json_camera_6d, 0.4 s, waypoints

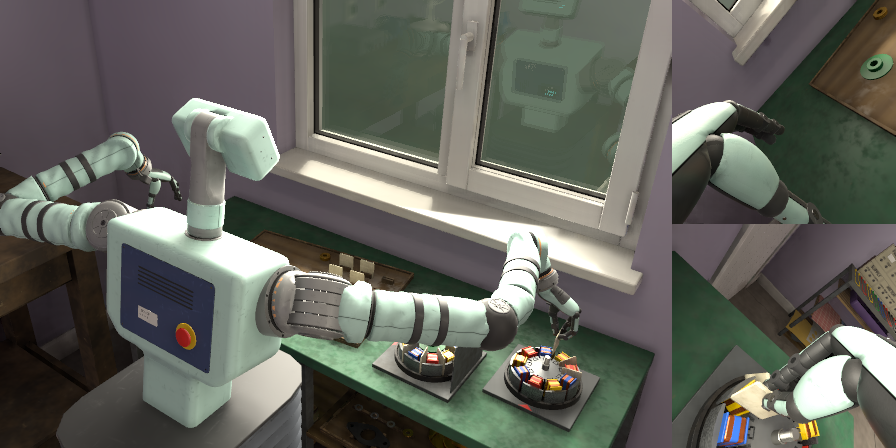R 479 232 1459, 0 87 49, 76 32 -56, 0, tips 12 32 105, 20 42 105, 5 44 104. L -440 -51 1746, -2 87 49, -58 39 -72, 81, tips 13 10 103, 18 -89 104, 3 -90 105. Base. Camera 1782, 1 -87 -49
{"right": {"position": [0.479, 0.232, 1.459], "rotation": [0.645, -0.374, 0.666, 0.764, 0.319, -0.561], "gripper": 0.000, "thumb": [0.012, 0.032, 0.105], "index": [0.020, 0.042, 0.105], "middle": [0.005, 0.044, 0.104]}, "left": {"position": [-0.440, -0.051, 1.746], "rotation": [0.817, 0.292, -0.498, -0.577, 0.389, -0.718], "gripper": 0.081, "thumb": [0.013, 0.010, 0.103], "index": [0.018, -0.089, 0.104], "middle": [0.003, -0.090, 0.105]}, "base": [0.000, 0.000, 0.000]}

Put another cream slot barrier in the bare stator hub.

{"right": {"position": [0.480, 0.238, 1.461], "rotation": [0.678, -0.365, 0.639, 0.735, 0.333, -0.590], "gripper": 0.000, "thumb": [0.016, 0.049, 0.098], "index": [0.018, 0.037, 0.103], "middle": [0.004, 0.037, 0.101]}, "left": {"position": [-0.440, -0.051, 1.747], "rotation": [0.817, 0.291, -0.498, -0.577, 0.389, -0.718], "gripper": 0.081, "thumb": [0.013, 0.010, 0.103], "index": [0.018, -0.089, 0.104], "middle": [0.003, -0.090, 0.105]}, "base": [0.000, 0.000, 0.000]}
